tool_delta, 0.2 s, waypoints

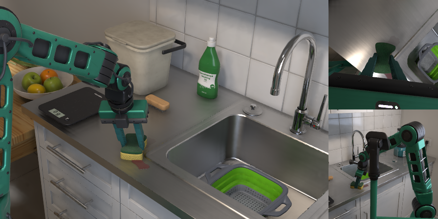R -67 816 1196, 16 95 26, 98 -13 -14, 41. Camera 840, 1 50 87, 100 -3 0

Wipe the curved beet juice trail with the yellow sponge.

R479502497505501485498
